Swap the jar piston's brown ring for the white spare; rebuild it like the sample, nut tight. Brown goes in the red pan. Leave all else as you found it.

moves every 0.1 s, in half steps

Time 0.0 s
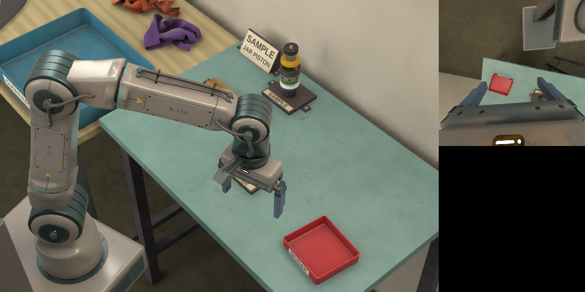C547 R503790480500600501416499555110e417719492

R500500500500500500460
R499500508500510500460
R499502521499524498460
R501506546499548498483
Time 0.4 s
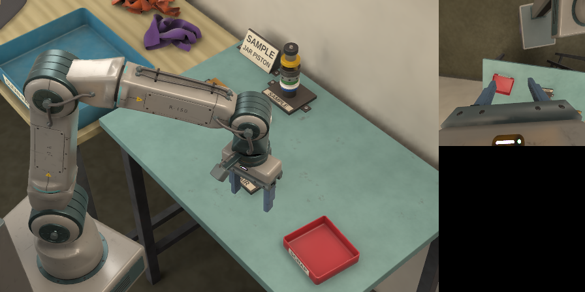C547 R503790481500600501421500561069e416719492

R502510571499576498500
R502512590500596500500
R501512598500606500500
R502514600502610499500
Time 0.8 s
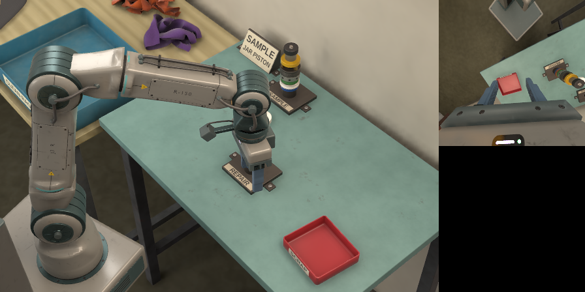C547 R503793500500600500479500598061e416719495

R501514601502612499500
R501514601502610499500
R501516601502610499500
R502518600502612499500
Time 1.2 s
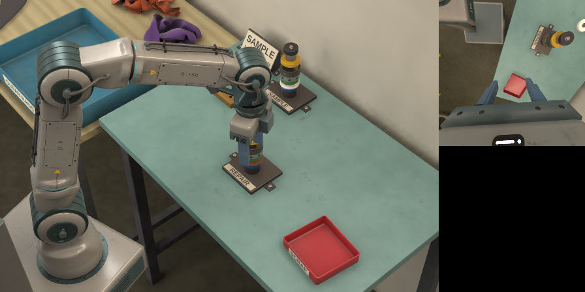C547 R503796520500600500552500585061e419719499

R502518600502612499500
R501518598502610499500
R501518598502610499500
R501520598502612499500
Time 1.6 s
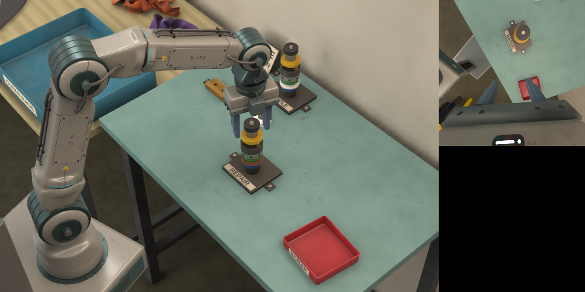C547 R504799540500600499597500525061e424721505

R501524598502612499500
R502528597502610499500
R501530595502610499500
R501534582502600499500
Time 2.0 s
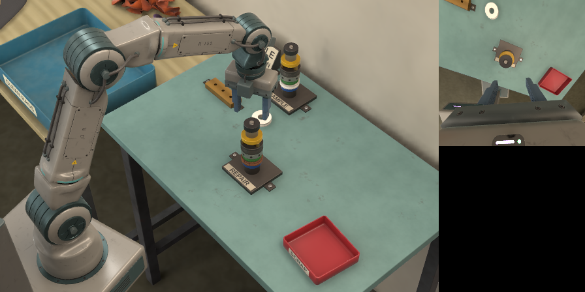C547 R504805560500600499587500451061e430725515

R500538562502586499500e519518536
R499538537502558499500
R500534516
R500524503
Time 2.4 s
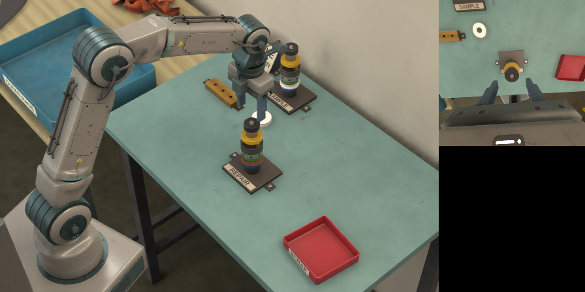C547 R504812567500600500566500425061e433728521

R502514499500500500500
R502506499
hold
hold
hold
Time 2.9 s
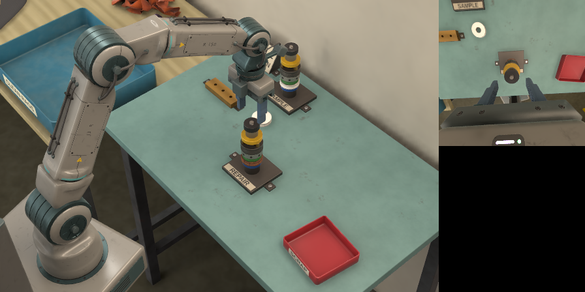C547 R504814566500600500566500425061e433728522

R500510500
R501524502
R501540502
R501550502
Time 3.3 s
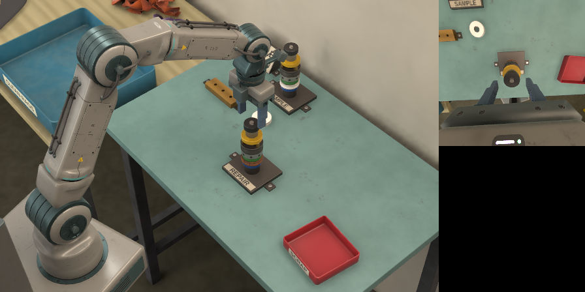C547 R504819567500600500566500425061e434729523

R500544500
R500532500
R500516500
hold
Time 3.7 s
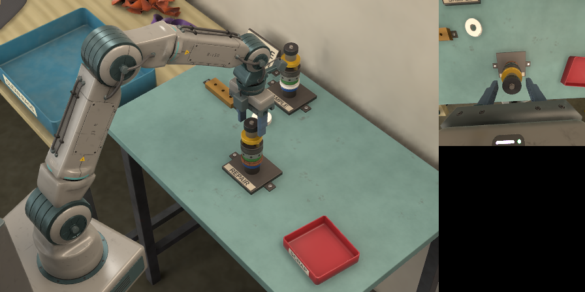C547 R504825567500600500566500425061e436730524

hold
R500500500500500500460
R500500500500500500460
R500500500500500500460
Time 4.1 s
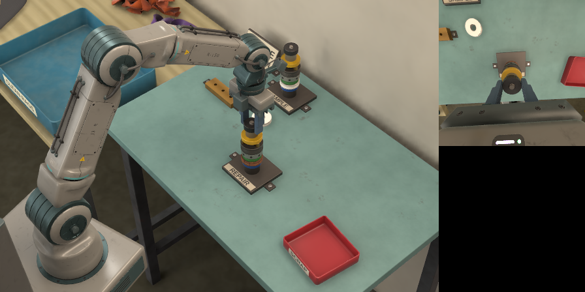C547 R504825567500600500566500425039e436730524

R500500500501500502490
R500500500501496502490
R500500500500470500490
R500500500500438500500
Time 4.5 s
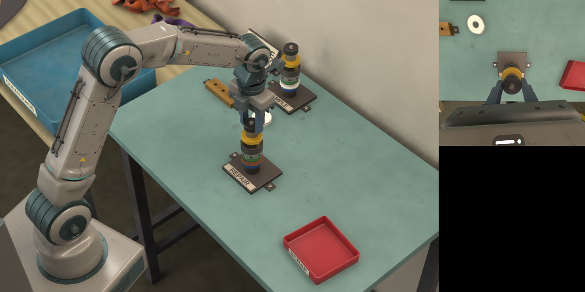C547 R504825567500600500571500429039e436730524

R500500500500408500500
R500500500500390500500
R500500500500382500500
R500498500500380500500e516500476
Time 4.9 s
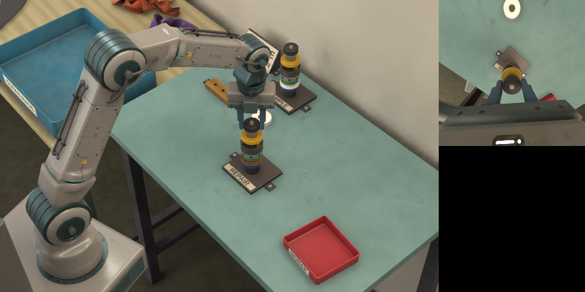C547 R504825567500600500600500503039e438730521

R500498500500380500500
R500498500500380500500
R500498500500380500500
R501498502500380500500
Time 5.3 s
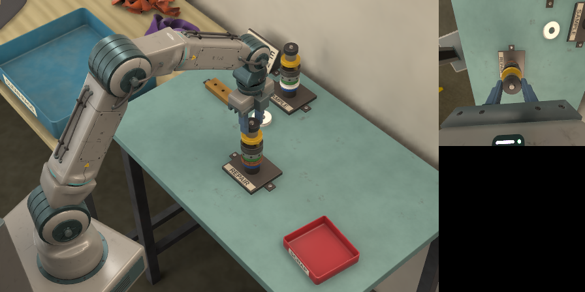C547 R504825567500600500564500576039e441730517

R503498500500380500500
R503498500500380500500e518502477
R503498500499380498500
R503498500499380498500
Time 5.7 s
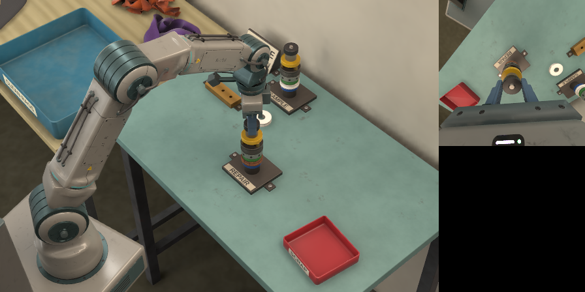C547 R504825567500600500497500600039e444730513

R503496500499380498500
R503496500499380498500
R503496500499380498500e519508476
R503496500499380498500
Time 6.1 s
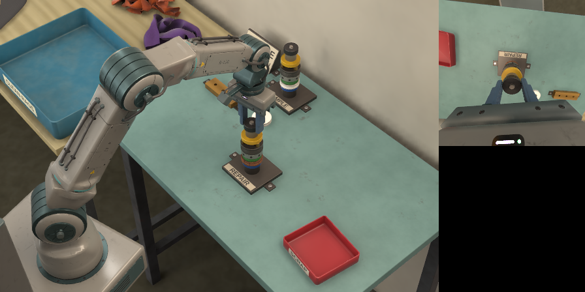C547 R504825567500600500417499556039e447731509

R503496500499380498500
R503496500499380498500
R503496500499380498500
R503496500499380498500e524512472
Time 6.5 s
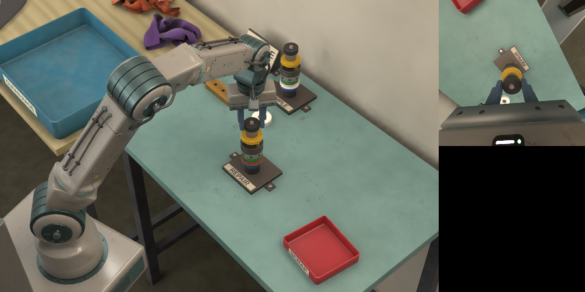C547 R504825567499600500403499477039e451733504

R503494500499378498500
R503494500499380498500
R503494500499380498500
R504494499499380498500e527520470
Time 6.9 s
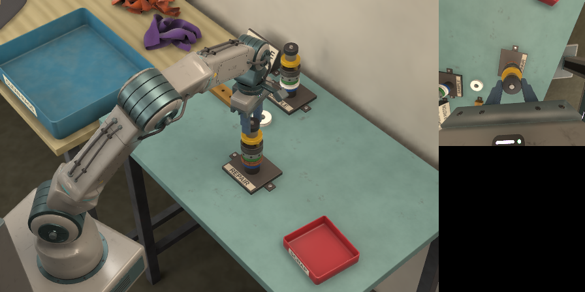C547 R504825567500600500453500412039e456736499

R504494499499380498500
R504494499500380500500
R504494499500380500500
R504494499499382498500
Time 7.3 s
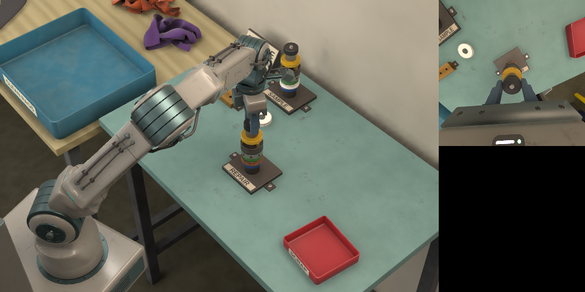C547 R504825567499600500534500406039e462741493

R504494499500396497500e529526473
R504494499500416497500
R504494499500450500500
hold
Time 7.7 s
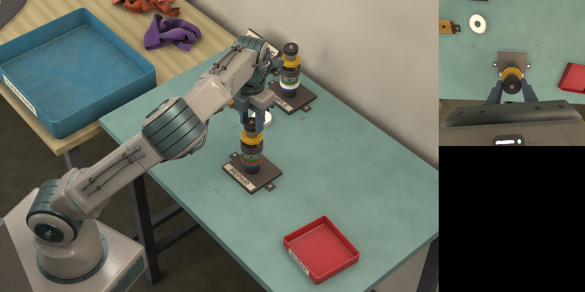C547 R504825567499600500575500434039e467746489

hold
hold
R506494498502502499515
hold
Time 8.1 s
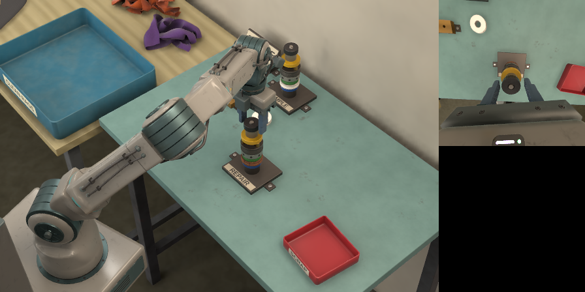C547 R504824567500600500575500433054e467746489

R502496499
hold
R498500501500516500500
R500500500500544500500
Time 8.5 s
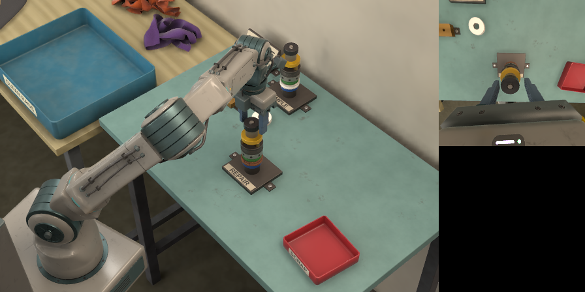C547 R505824567500600501572501431054e467745489

R498500501500574500500
R498500501500598500500
R497500500500612500500
R499500498501618502500
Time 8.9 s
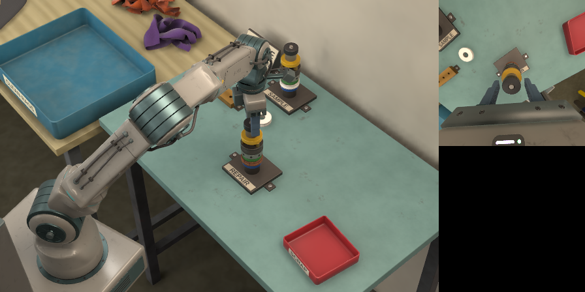C547 R504824567500600500508500400054e461740494

R500500500501618502500e474480525
R500500500501618502500
R500500500500618500500
R498500501500618500500
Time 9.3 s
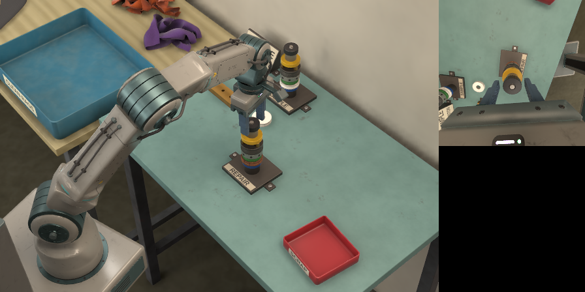C547 R504824567500600500432500427054e456736499

R498500501500616500500
R500500500500616500500e479488522
R500500500500618500500
R498500501502618499500
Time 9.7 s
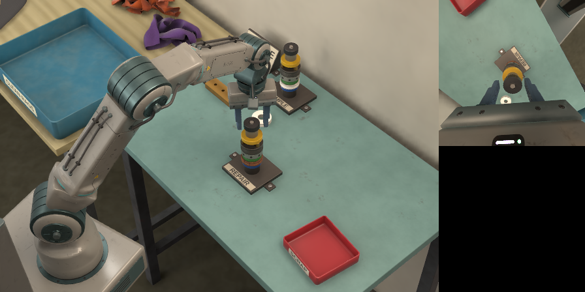C547 R504824567500600500401500489054e451733504

R498500501502618499500
R499500498501618502500
R500500500501618502500
R500500500500616500500
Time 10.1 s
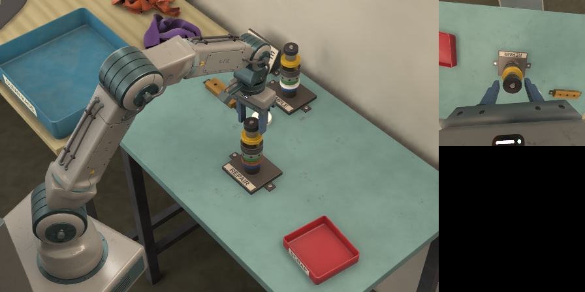C547 R504824567500600500425500566054e447731509

R498500501500616500500e487496516
R500500500500618500500
R502502499500618500500
R500500500502618499500
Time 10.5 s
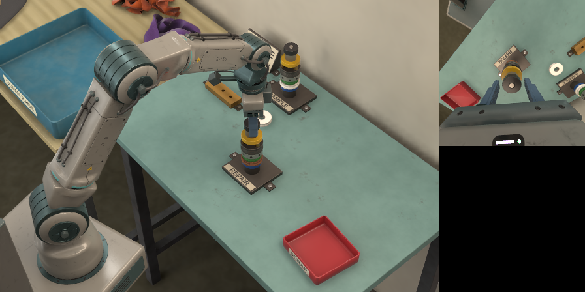C547 R504825567500600500507500600054e444731513

R498500501502618499500
R499498498501618502500
R500500500501618502500
R500500500500618500500e490498513
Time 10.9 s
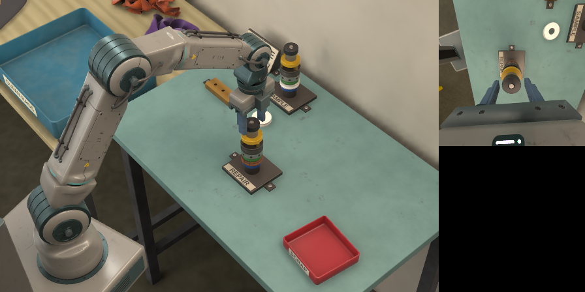C547 R504824567500600500578500563054e441730517

R500500500500616500500
R500500500500616500500
R500500500500618500500
R498500501500618500500
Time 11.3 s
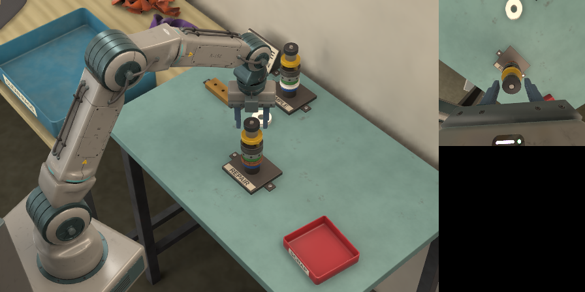C547 R504824567500600500599500486054e439730520

R500500500500610500500
R500502500500594500500
R500500500500566500500
R500500500499532498500
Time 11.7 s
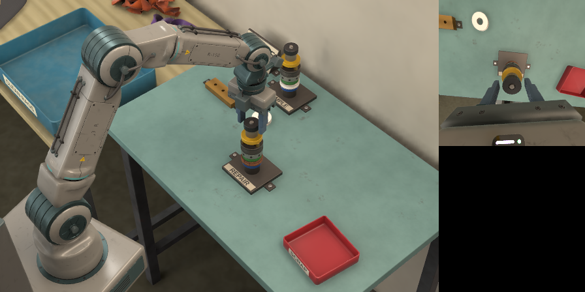C547 R504824567500600500575500434054e436730524

hold
R500500500500500500500
R500500500500500500460
R500500500500500500460
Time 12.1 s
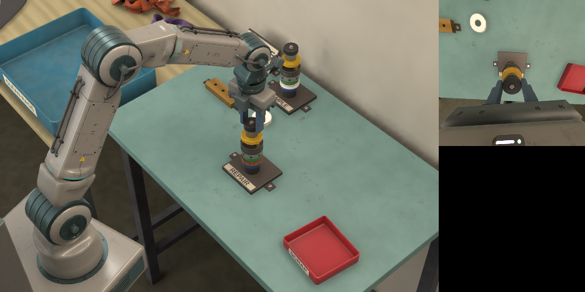C547 R504824567500600500574500433039e436730524

R500500500500500500461
hold
R500500500500484500500
R500498500500454500500
R500496500500424500500e510498481
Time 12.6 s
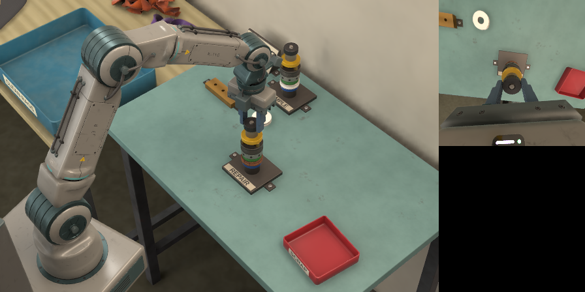C547 R504824567500600500582500443039e436730523

R500496500500400500500
R499494498500388500500
R499494498500382500500
R500492500500382500500
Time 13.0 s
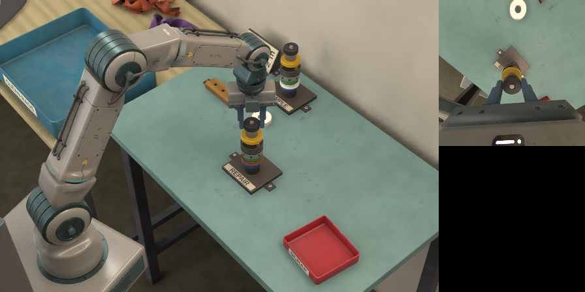C547 R504824567500600500599500514039e439730519

R500492500500382500500
R500492500500382500500
R500492500500382500500e515500477
R500492500500382500500e516502476
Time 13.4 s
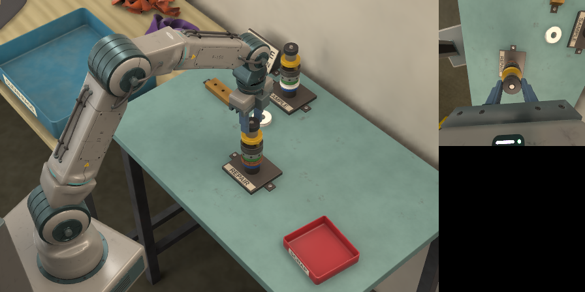C547 R504824567500600500557500582039e441730516

R500492500500382500500e513502479
R500492500499382498500e512502480
R500492500499382498500
R500492500499382498500
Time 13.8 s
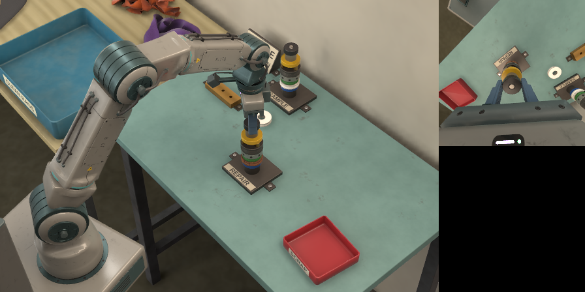C547 R504824567500600500479500598039e444730512

R500492500500382500500
R500492500500382500500
R500492500499382498500
R500492500499382498500e519508476
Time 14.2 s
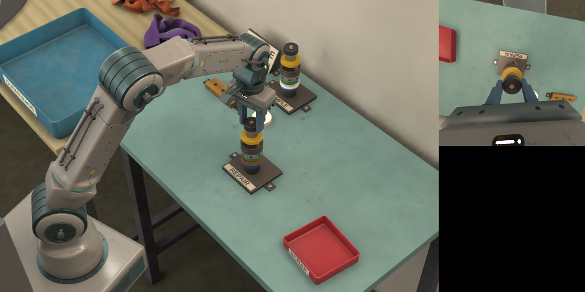C547 R504824566500600500414500551039e447731508

R498492501499382498500
R498492501499382498500
R498492501500382500500
R498492501500382500500
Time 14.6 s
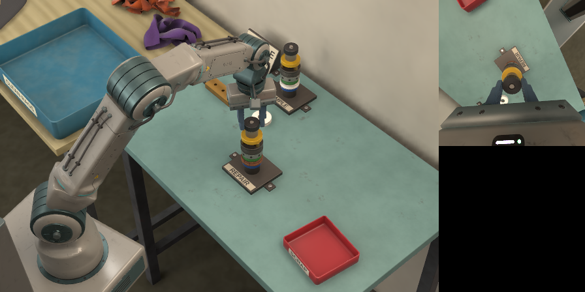C547 R504824566500600500404500472039e451733503

R498492501499382498500
R498492501499382498500e525514471
R498492501500382500500
R497492500500382500500
